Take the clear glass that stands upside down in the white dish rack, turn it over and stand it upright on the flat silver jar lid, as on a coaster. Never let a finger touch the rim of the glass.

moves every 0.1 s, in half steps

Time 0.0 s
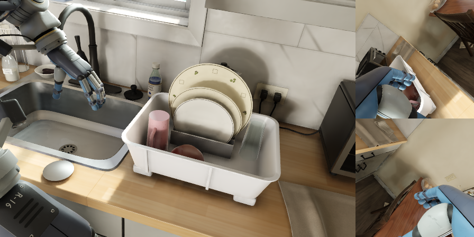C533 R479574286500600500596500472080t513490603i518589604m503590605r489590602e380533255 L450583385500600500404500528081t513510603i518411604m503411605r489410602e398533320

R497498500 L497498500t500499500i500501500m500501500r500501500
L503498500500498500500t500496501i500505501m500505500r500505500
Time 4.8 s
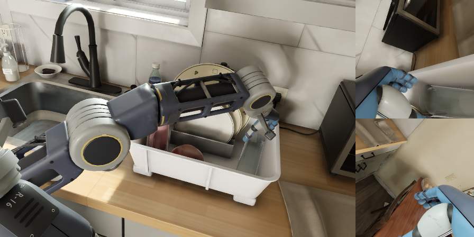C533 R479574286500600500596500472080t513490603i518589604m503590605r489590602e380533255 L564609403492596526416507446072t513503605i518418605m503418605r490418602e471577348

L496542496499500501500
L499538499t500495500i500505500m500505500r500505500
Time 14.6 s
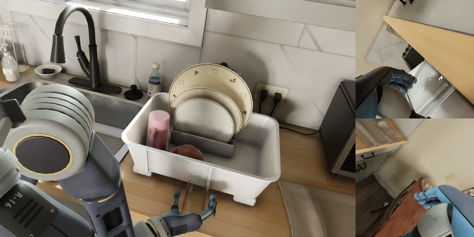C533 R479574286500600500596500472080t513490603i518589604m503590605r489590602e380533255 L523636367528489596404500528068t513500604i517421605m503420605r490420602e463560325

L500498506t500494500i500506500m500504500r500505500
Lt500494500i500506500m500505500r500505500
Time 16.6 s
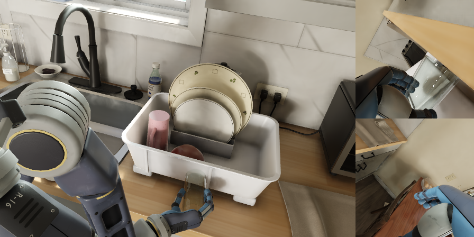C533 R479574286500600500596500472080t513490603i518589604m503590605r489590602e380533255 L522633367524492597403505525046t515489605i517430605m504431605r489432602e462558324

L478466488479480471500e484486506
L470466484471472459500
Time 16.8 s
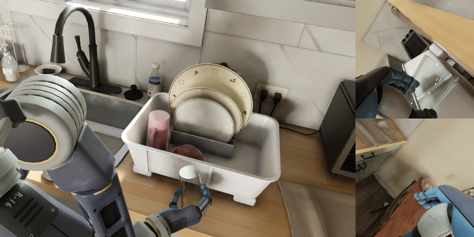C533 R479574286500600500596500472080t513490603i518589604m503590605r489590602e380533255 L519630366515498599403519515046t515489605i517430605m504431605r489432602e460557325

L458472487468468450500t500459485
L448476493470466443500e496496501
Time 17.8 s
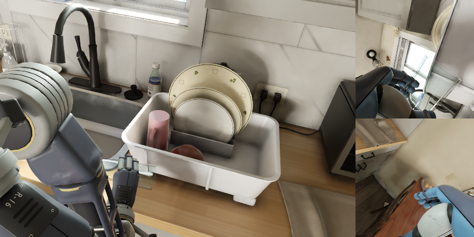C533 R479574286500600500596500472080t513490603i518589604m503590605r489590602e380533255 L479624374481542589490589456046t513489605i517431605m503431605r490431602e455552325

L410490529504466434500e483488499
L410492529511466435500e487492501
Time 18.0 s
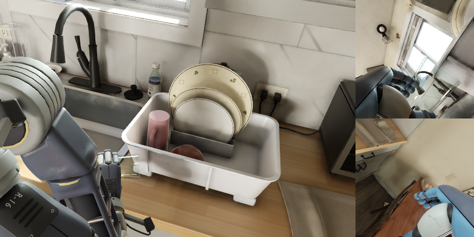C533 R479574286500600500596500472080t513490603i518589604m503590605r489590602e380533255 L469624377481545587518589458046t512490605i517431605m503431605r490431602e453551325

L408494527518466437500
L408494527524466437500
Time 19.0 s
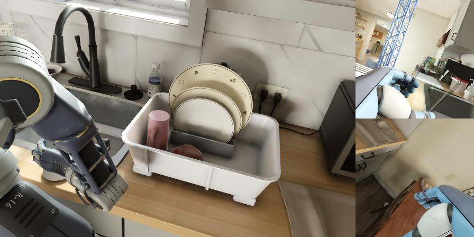C533 R479574286500600500596500472080t513490603i518589604m503590605r489590602e380533255 L430623393462519590592519535046t511490605i518431606m503431605r490431603e447548335

L482514530534476469500e514518533
L489516521525482480500
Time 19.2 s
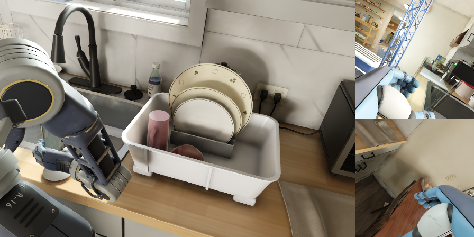C533 R479574286500600500596500472080t513490603i518589604m503590605r489590602e380533255 L429625396456512589590505544046t511490605i518431606m503431605r490431603e448550339

L494514511513490488500
L496512504
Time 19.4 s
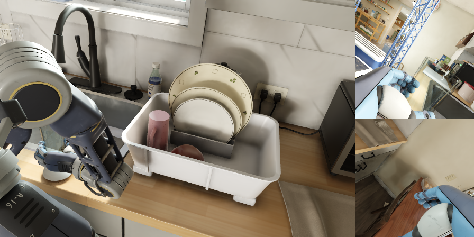C533 R479574286500600500596500472080t513490603i518589604m503590605r489590602e380533255 L428626397454511588588500547046t511490605i518431606m503431605r490431603e450552341

L496506501501500499500
hold
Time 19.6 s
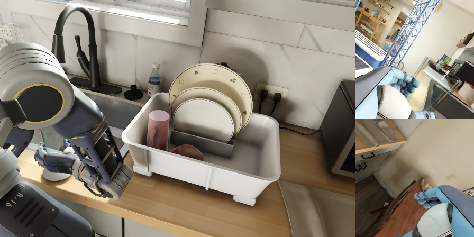C533 R479574286500600500596500472080t513490603i518589604m503590605r489590602e380533255 L428627397454510588588500547046t511490605i518431606m503431605r490431603e450553341

Lt505458485m500512498
hold
hold
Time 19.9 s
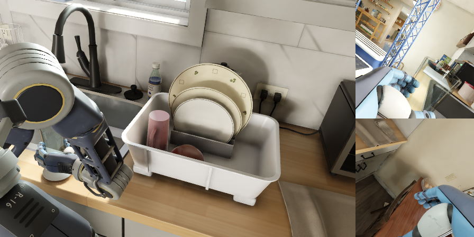C533 R479574286500600500596500472080t513490603i518589604m503590605r489590602e380533255 L428627397454510588588500547046t512490605i518431606m503431605r490431603e450553341

L497502500
L497508500
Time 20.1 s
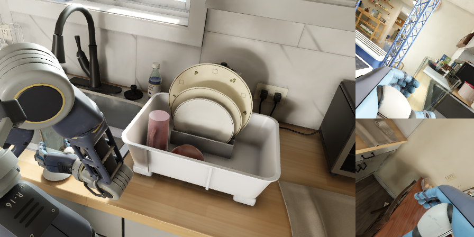C533 R479574286500600500596500472080t513490603i518589604m503590605r489590602e380533255 L428627397454510588589500546046t512490605i518431606m503431605r490431603e451553341

L499516499
L499520499
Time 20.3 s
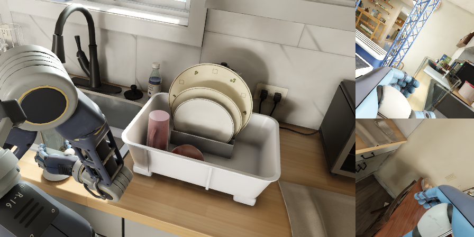C533 R479574286500600500596500472080t513490603i518589604m503590605r489590602e380533255 L428629397454510588589500547046t512490605i518431606m503431605r490431603e452554342

L497518500
L497512500
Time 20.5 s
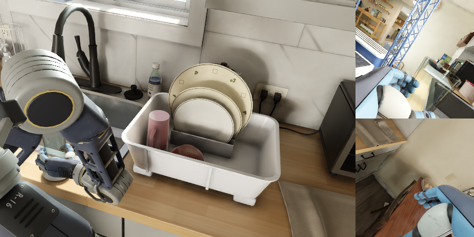C533 R479574286500600500596500472080t513490603i518589604m503590605r489590602e380533255 L428631397454510588589500546046t512490605i518431606m503431605r490431603e454555343

hold
hold
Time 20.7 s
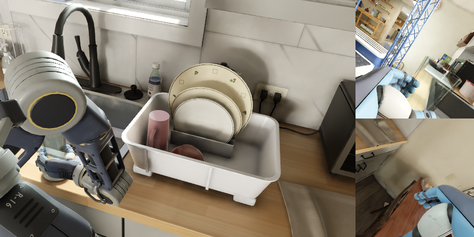C533 R479574286500600500596500472080t513490603i518589604m503590605r489590602e380533255 L428632397454510588589500547046t513490605i518431606m503431605r490431603e454556343

L499502501t503468491i499518496m500509498r500505499
Lt501488499i500506500m500503500r500502500
Lt500501500i500499500m500499500r500499500
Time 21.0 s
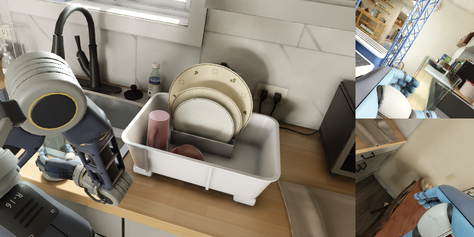C533 R479574286500600500596500472080t513490603i518589604m503590605r489590602e380533255 L428632397454510588589500547047t514490605i518430605m503431606r490431602e454556343

Lt499503500i500497500m500497500r500497500
Lt499504499i500495500m500495500r500495500
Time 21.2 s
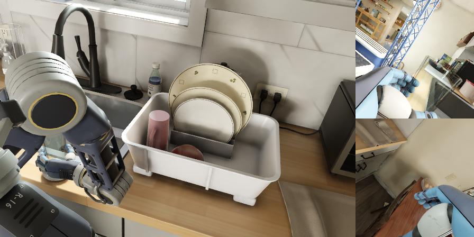C533 R479575286500600500596500472080t513490603i518589604m503590605r489590602e380533255 L428632397454510588589500547051t514492605i518429605m503429606r490430602e454556343

Lt499512499i500489500m500489500r500488500
Lt499509500i500492500m500493500r500493500
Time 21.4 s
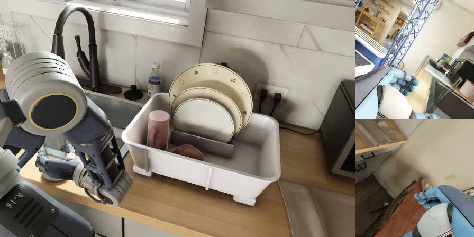C533 R479574286500600500596500472080t513490603i518589604m503590605r489590602e380533255 L428632397454510588589500546059t513496604i518424606m503425606r490425603e454556343

Lt500504500i499499499m500498499r500498499
L499498499t500505500i499496499m500495499r500495499
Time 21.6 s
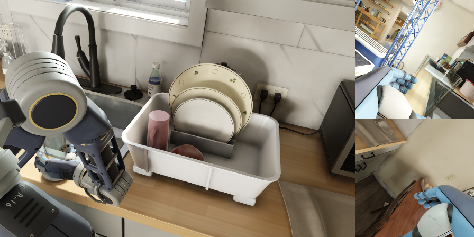C533 R479574286500600500596500472080t513490603i518589604m503590605r489590602e380533255 L428632397454510588589500546068t512501604i518421605m503421606r490422602e454556343

L500496494t500507500i500494500m500492500r500491500
L503496486i500493500r500492500
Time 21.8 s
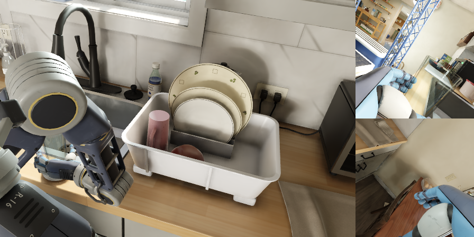C533 R479574286500600500596500472080t513490603i518589604m503590605r489590602e380533255 L428632397454510588589500546075t512505604i518417605m503417605r490417602e454556343

L510494475i500497500
L516492467
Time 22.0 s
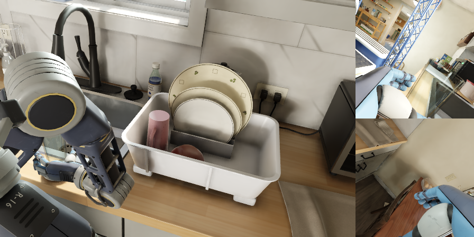C533 R479574286500600500596500472080t513490603i518589604m503590605r489590602e380533255 L430632394454510588589500546081t512508604i518414605m503414606r490413602e454556341

L519488458
L522486450
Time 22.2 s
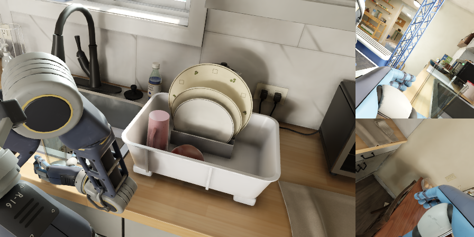C533 R479574286500600500596500472080t513490603i518589604m503590605r489590602e380533255 L432631390454510588589500546081t512508604i518414605m503414606r490413602e454555339

L527480443
L528478442
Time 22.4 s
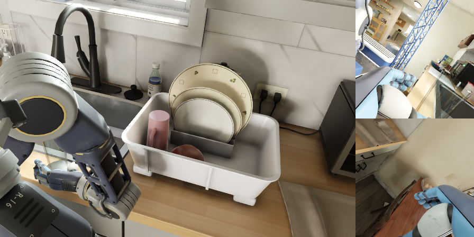C533 R479574286500600500596500472080t513490603i518589604m503590605r489590602e380533255 L435629384454510588589500546081t512508604i518414605m503413606r490413602e454553335

L523480451
L514486468
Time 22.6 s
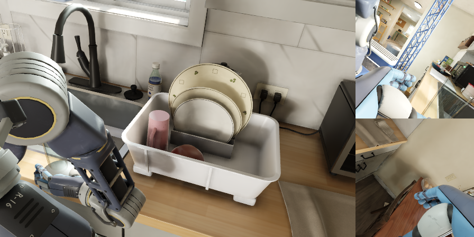C533 R479574286500600500596500472080t513490603i518589604m503590605r489590602e380533255 L438627378454510588589500546081t512508604i518414605m503413606r490413602e453552332

L505492485
hold
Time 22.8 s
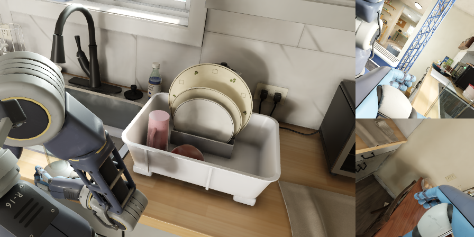C533 R479574286500600500596500472080t513490603i518589604m503590605r489590602e380533255 L439626376454510588589500546081t512508604i518414605m503413606r490413602e453552331

hold
hold
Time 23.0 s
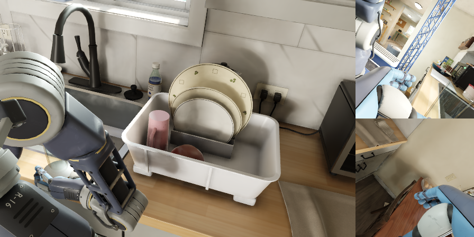C533 R479574286500600500596500472080t513490603i518589604m503590605r489590602e380533255 L439626376454510588589500546081t512508604i518414605m503413606r490413602e453552330

hold
hold
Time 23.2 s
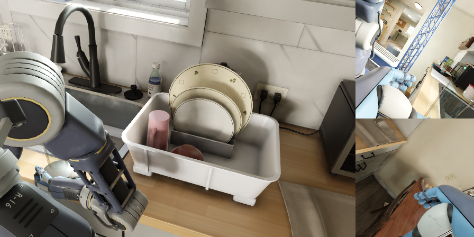C533 R479574286500600500596500472080t513490603i518589604m503590605r489590602e380533255 L439626376454510588589500546081t512508604i518414605m503413606r490413602e453552331

hold
hold
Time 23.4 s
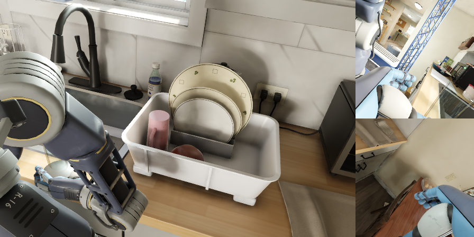C533 R479574286500600500596500472080t513490603i518589604m503590605r489590602e380533255 L439626376454510588589500546081t512508604i518414605m503413606r490413602e453552331

hold
hold
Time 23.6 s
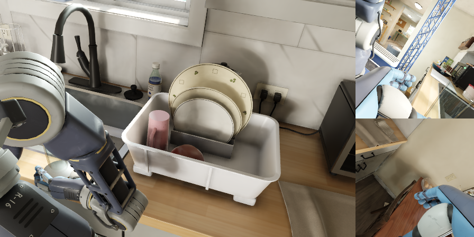C533 R479574286500600500596500472080t513490603i518589604m503590605r489590602e380533255 L439626376454510588589500546081t512508604i518414605m503413606r490413602e453552331

done
